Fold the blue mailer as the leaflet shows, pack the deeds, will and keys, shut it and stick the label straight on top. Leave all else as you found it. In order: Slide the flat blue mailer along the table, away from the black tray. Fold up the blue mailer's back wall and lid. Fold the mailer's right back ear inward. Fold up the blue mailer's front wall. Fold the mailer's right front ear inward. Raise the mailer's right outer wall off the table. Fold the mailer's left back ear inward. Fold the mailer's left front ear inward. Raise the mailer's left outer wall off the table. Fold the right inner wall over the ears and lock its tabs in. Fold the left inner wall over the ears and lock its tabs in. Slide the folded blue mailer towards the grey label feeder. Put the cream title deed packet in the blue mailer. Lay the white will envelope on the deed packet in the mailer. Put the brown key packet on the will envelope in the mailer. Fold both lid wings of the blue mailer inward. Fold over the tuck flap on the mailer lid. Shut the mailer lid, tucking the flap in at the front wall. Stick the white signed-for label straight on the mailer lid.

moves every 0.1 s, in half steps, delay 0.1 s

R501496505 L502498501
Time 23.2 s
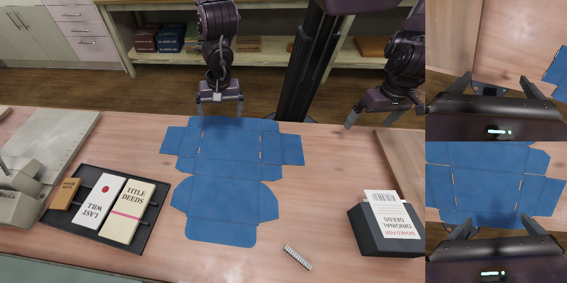C553 R497625369500600500400500496110e486527436 L611630356500600500400500496110e660605425

R501492505 L502494501
R502480504e502478497 L501480503e497480498
R501462503e500460496 L501464503e498462499
R500450504e501452498 L502452504e498454496
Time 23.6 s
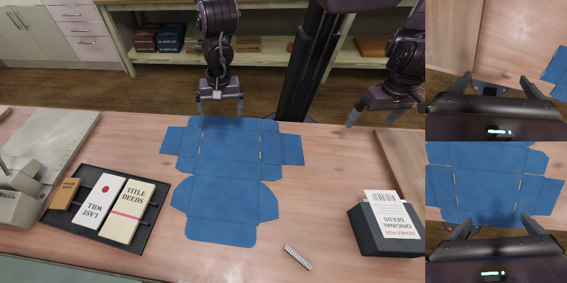C553 R497621369500600500400500496110e486523436 L610626356500600500400500496110e660601425

R501444505e501456503 L503448502e497456494
R501450505e500458500 L502452501e496458495
R501460505e501458498 L502460501e497458498
R501464505e500454496 L502464504e498458499
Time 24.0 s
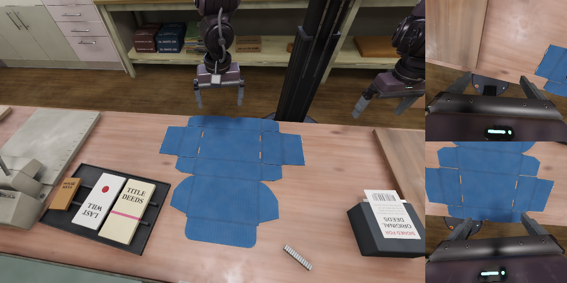C553 R497611369500600500400500496110e486516437 L611616356500600500400500496110e660594425

R501470505e502454492 L502472504e499462502
Re501472494 Le497478501
hold
L502500501
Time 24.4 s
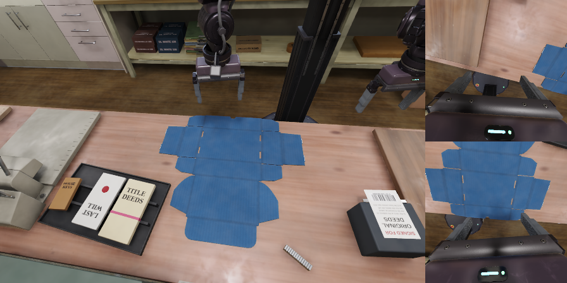C553 R497607369500600500400500496110e486509436 L611612356500600500400500496110e660587426

hold
hold
hold
B499496500
B498489500
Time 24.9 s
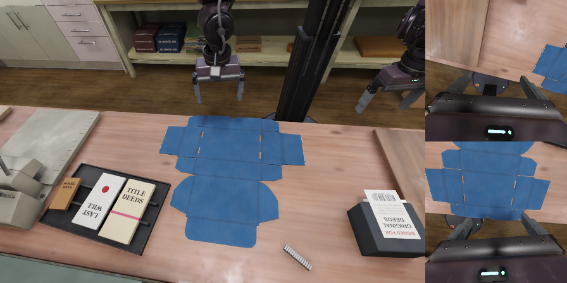C553 R497607369500600500400500496110e486509436 L611612356500600500400500496110e660587426

B497481500
B496475500
B495468499
B494463499
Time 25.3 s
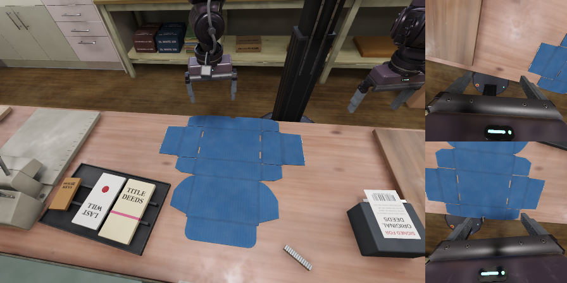C553 R488607370500600500400500496110e475509438 L602612357500600500400500496110e649587427

B493458499
B492454500
B491450500
B491448499
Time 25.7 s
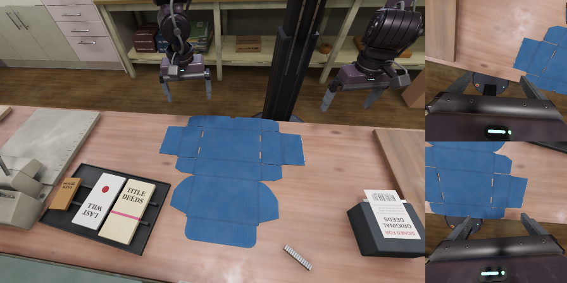C553 R468607373500600500400500497110e454509441 L582612360500600500400500497110e629587430

B491446499
B491445499
B491446500
B491447499
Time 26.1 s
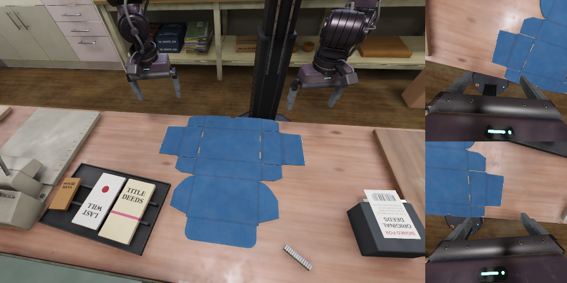C553 R444607376500600500400500497110e430509444 L557612363500600500400500497110e604587433

B491449499
B492452499
B493456500
B493461500
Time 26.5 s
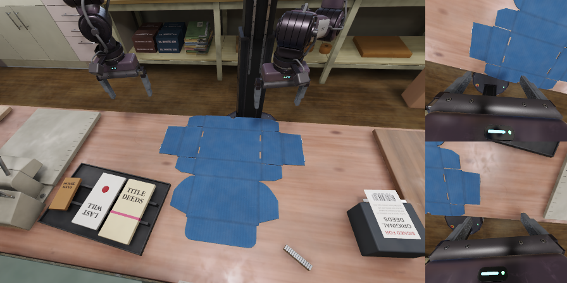C553 R421607380500600500400500497110e409509447 L535612366500600500400500497110e583587436

B494467500
B495473499
B497479499
B498485500
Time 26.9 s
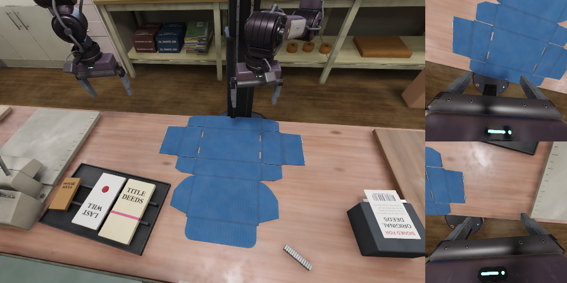C553 R407607382500600500400500497110e396509449 L520612368500600500400500497110e570587438

B499493500
hold
hold
hold
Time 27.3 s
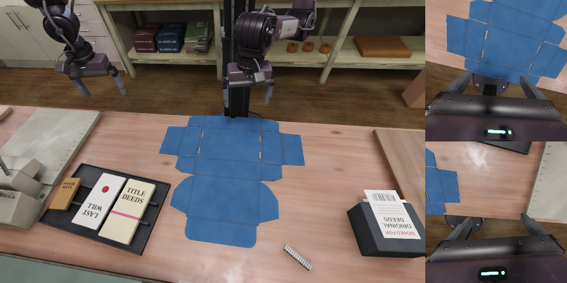C553 R404607382500600500400500497110e394509450 L518612368500600500400500497110e568587438

hold
hold
hold
L508500498498498499500
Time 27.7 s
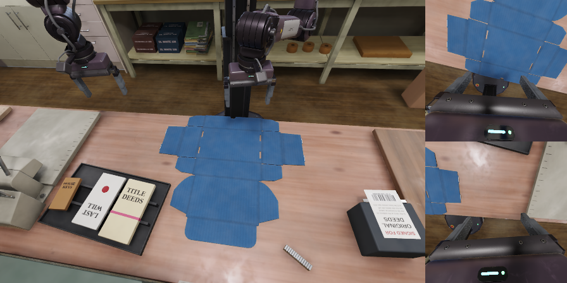C553 R404607382500600500400500497110e394509450 L518612369500600500400500497110e568587438

L526504487490494497500
L543508476481490496500e528506507
L558508467474488497500e538510515
L569508461468486496500e553510516
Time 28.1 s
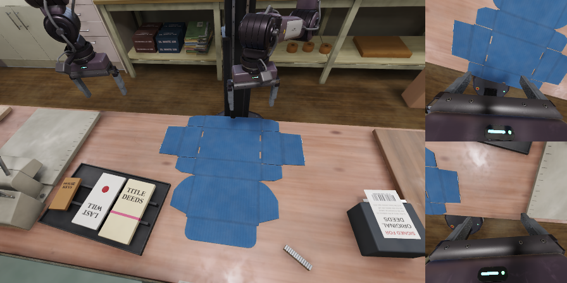C553 R405607382500600500400500497110e394509450 L524614364503600491400502492110e575589440

L575502458463484497500e567508520
L575496462458488501500e577504523
L572490470458492506500e585498528
L564484486462496510500e589492530
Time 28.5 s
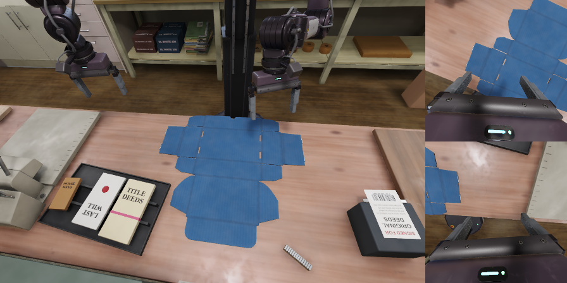C553 R404607382500600500400500497110e394509450 L540614355506593463402499482110e592590446

L548486500467510509500e588486527
L531494511476530502500e585480521
L520504525487544499500e576474516
L516514537496552495500e567470511
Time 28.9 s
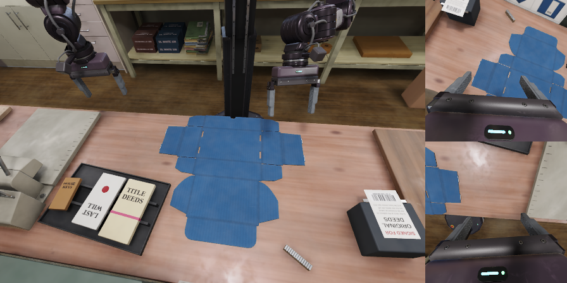C553 R405607382500600500400500497110e394509450 L549612356495582443400492497110e611585451

L514524545501558489500e558472508
L516528548505558487500e546476504
L518526549509548489500e536478502
L517520542509534492500e526482499
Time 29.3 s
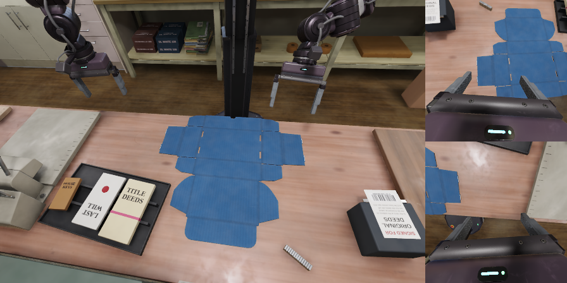C553 R405607382500600500400500497110e394509450 L552617366478584450408499538110e623579453

L514512529506522494500e515490497
L508506514504510498500
hold
hold
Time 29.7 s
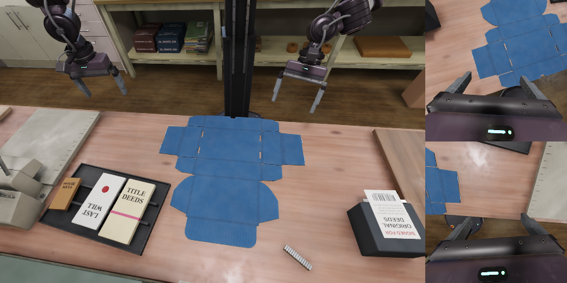C553 R404607382500600500400500497110e394509450 L554620371475587457414500551110e625577453

hold
L501498503
R504498505
R513506505498496499500
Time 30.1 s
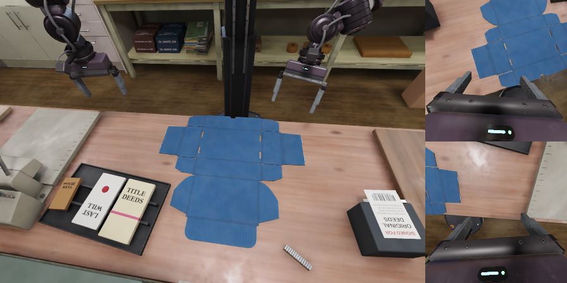C553 R405607382500600500400500497110e394509450 L554619371475587457414500551110e625577453

R527520506496488495500
R543534509492480493500e495538513
R564544509489474491500e493556524
R583548508484470488500e497568526
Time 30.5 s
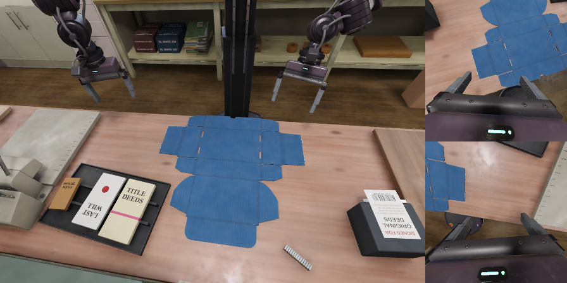C553 R412613383504600496401504486110e393513451 L554619371475587457414500550110e625577453

R599546504479468488500e503576527
R615540501477466487500e507584532
R627530496473466487500e514588531
R631516492470468488500e522588531
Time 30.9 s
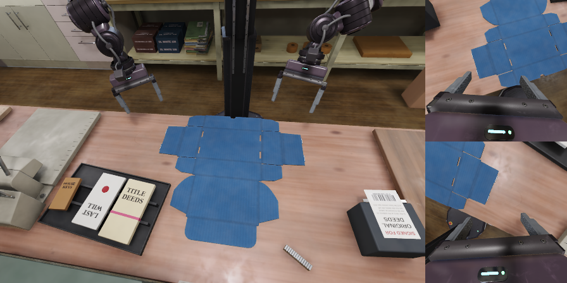C553 R435623383516597484408509461110e394530458 L554619371475587457414500550110e625577453

R628502490469472489500e529588530
R618488487471478490500e532580525
R602480487474482492500e532570521
R583476488478486494500e530556517
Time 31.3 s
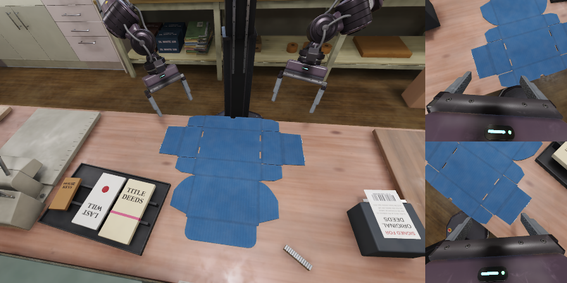C553 R461623380528590467419504442110e399548464 L554619371475587457414500550110e625577453

R562478492482490495500e524542514
R541484496489494496500e516528509
R519492499e508514502
R506496501498500499500
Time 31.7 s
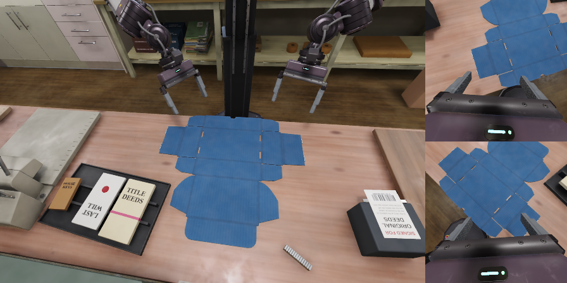C553 R473619378533585459423500436110e405558467 L554619371475587457414500550110e625577453

hold
hold
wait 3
R500498504
hold
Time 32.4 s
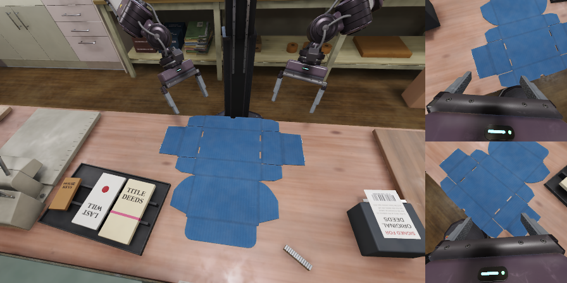C553 R473619379534585459423500437110e405558468 L554619371475587457414500550110e625577453

hold
hold
R486514469500500500460 L495516465499502502460
R470532436498502499460 L489532427497502501460
R464540422498502499460 L486538411500502500460
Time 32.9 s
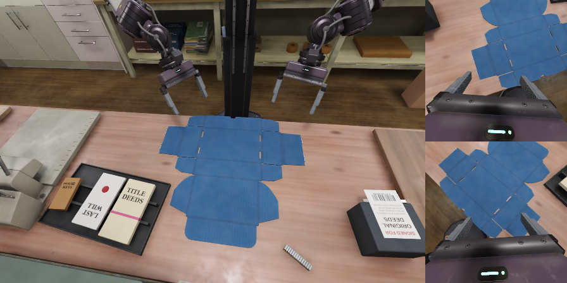C553 R471621374533585459423500437110e406561464 L553622366474586457414500551110e622579449

R463538424 L487538414500502500500
R463536428 L487536419497502501460
R464536431498502499460 L488536420497502501460
R465536432498502499460 L488536420497500501460
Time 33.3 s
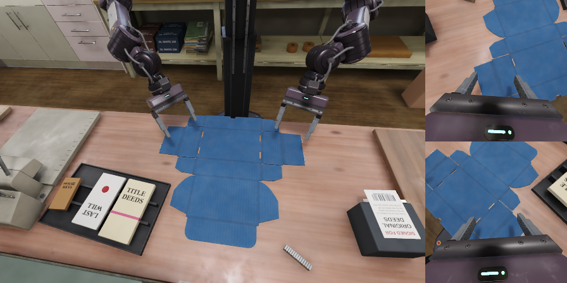C553 R463631357534584458422500437080e411567454 L550631346473586457415500552069e614579437

R468540435497502501460 L488540424497500501460
R476554449499502502460 L491554444497502501460
R485562470500500500460 L495562465499500502468
R494538490498500499470 L501542487
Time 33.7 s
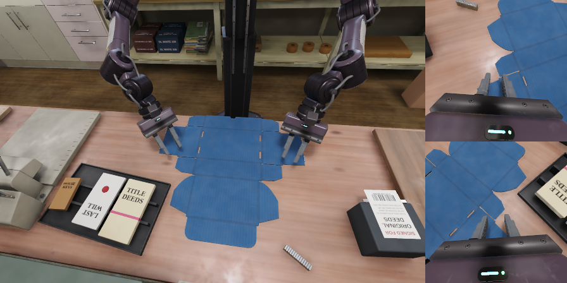C553 R457640344534584458421500438030e416570446 L548640332473586456415500553018e608579429

L503512499498500499500
L501498505
R501498503
hold
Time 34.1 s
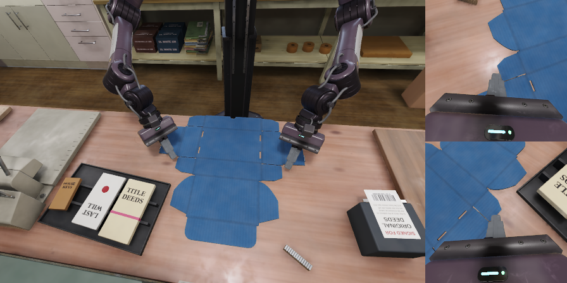C553 R456645343534584457421500438000e418571445 L548645330473586456415500553000e606579428

hold
hold
R503496502
L502496504
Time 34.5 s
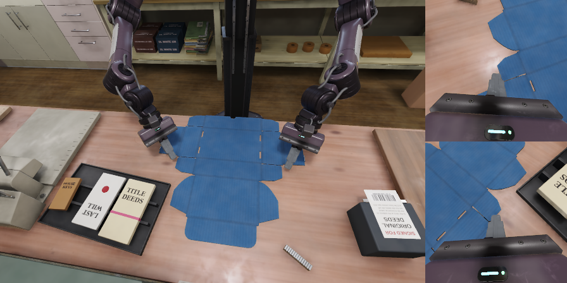C553 R456645343534584457421500438000e418571445 L548645330473586456415500553000e606579428

R502496501
hold
hold
hold
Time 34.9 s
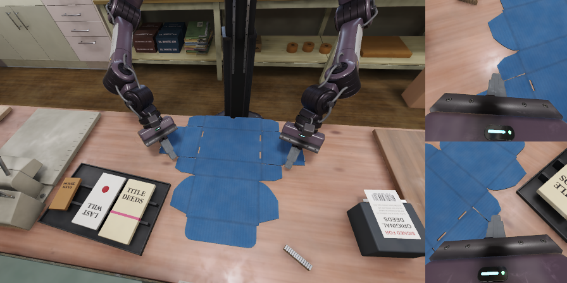C553 R456645342534584457421500438000e418571445 L548645330473586456415500553000e606579428

R501504505501500503500 L501506503
R499510509 L501512503502500501500
R500508507 L501510503
hold
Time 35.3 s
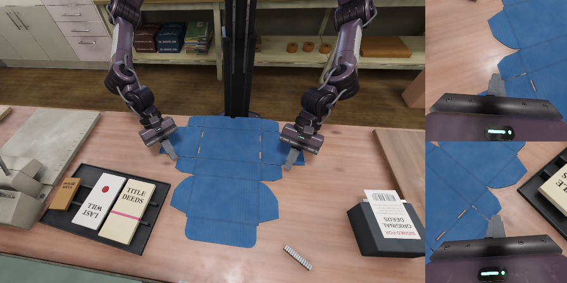C553 R456647343533584457421500438000e418572445 L548647330473586457415500553000e605579428

hold
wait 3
L504498505
hold
hold
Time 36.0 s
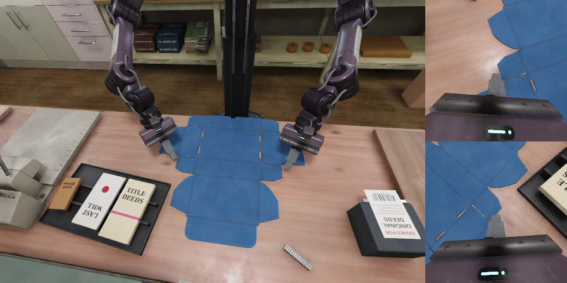C553 R456647343533584457421500438000e418572445 L548647330473586457415500553000e606579428

hold
R501500503 L502502501
R501506503 L502506501
R502510504 L501508503
R503510502 L501510503
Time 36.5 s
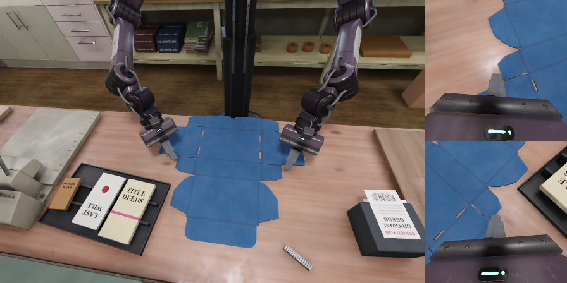C553 R456648343533584457421500438000e418572445 L548648330473586457415500553000e605579428

R502510501 L501510503
R501508503 L502508501
R502498501 L502498501
hold
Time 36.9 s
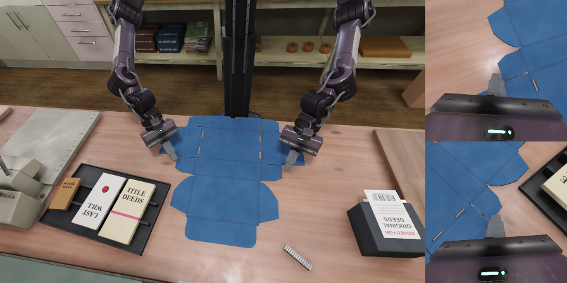C553 R456649344533584457421500438000e419572445 L548649330473586457415500553000e605579428

hold
hold
hold
hold
R503500511 L504500514
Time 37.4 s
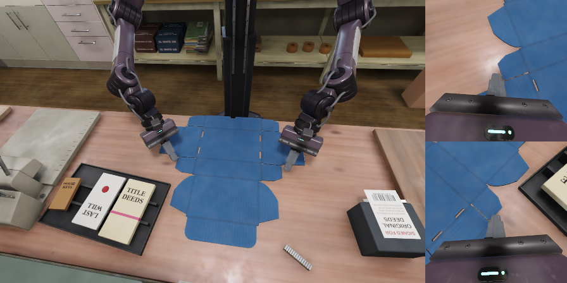C553 R456649343533584457421500438000e419572445 L548649330473586457415500553000e605579428

R505500524 L506502526
R507502543502496501500 L508502542501502498500
R511502557503490502500 L508502555505504496500
R512502564503488502500 L509502561508506493500
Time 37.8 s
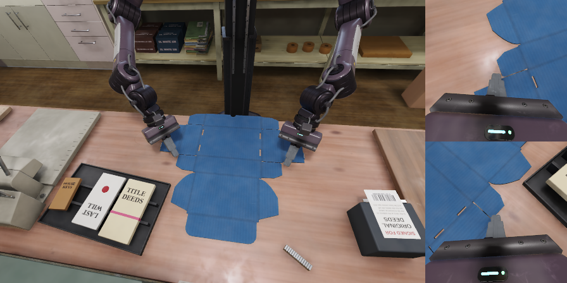C553 R457649350534584458423499436000e416571451 L549649338473587458416500554000e609580433

R512502564503488502500 L507504560510508494500
R512502564503486502500 L508504558510508494500
R512502564505486503500 L507504560510506494500
R513502563505488503500 L509504561511506493500
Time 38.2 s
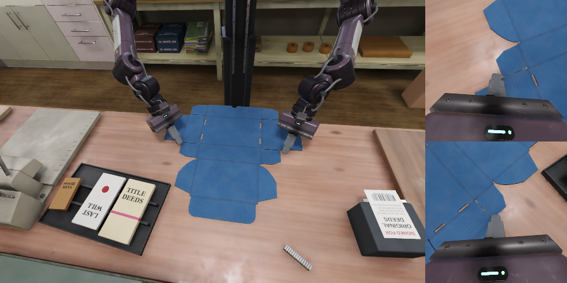C553 R459649364536586463430499429000e411567458 L551649350475590465419500558000e613581438

R510500554503488502500 L506500559510508494540
R506486522501484498500 L484482548507506495540
R500472484499482495500 L459464536504502498540
R498472460494478490500 L433470540503500499540
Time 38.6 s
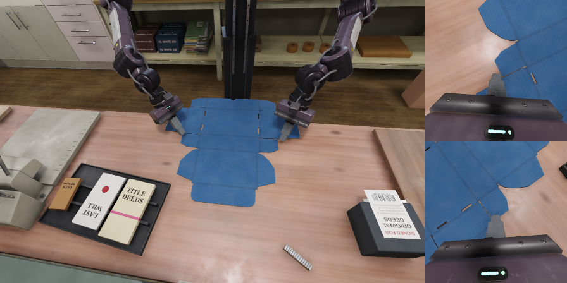C553 R461646369541585468438501421000e409564458 L547646361478593470421501561000e613582441

R497484457494472487500 L421486554505500499540
R500490461494470487500 L416494562504502498540
R499490462494470487500 L415494564504502498540
R500492463493470489500 L417494565504500498540
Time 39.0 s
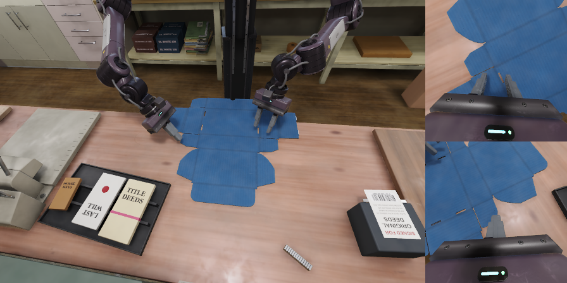C553 R460644359556579475457502410000e411565447 L529644373479594473421500562055e604586443

R500490463494472490500 L420498563504500498540
R500490463495472488500 L435516553503500499530
R499490465495472488500 L452532539501502498500
R500494479497484494500 L475532520
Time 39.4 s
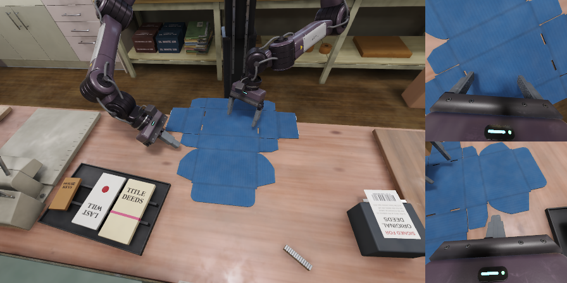C553 R459642351567573486478501402000e417564430 L514647384481595475422501562100e598588443

R500496496498496499500 L494522506
L502510504
hold
L504510505
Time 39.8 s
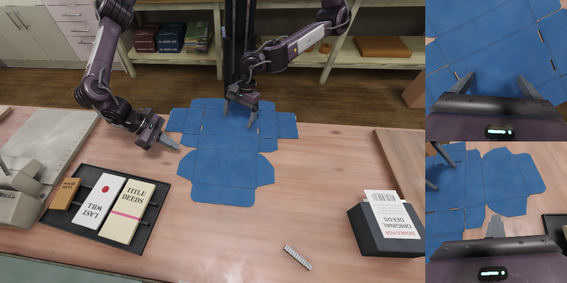C553 R459642350568572486480500402000e418564428 L512649385480595475422500562100e598587442

R503500499500500500500
R503498499
hold
hold
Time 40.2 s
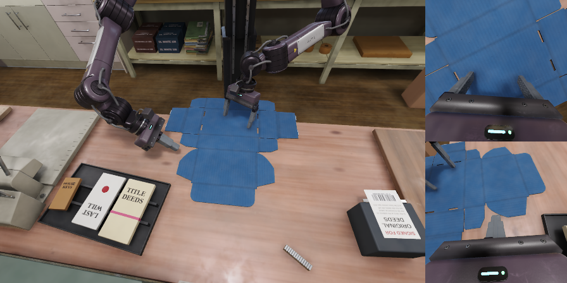C553 R459642350568572486480500402000e418564427 L512649385480595475422500562100e598587442

hold
R501498503
R500498504
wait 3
R498498503500496500500 L502508504487500502500
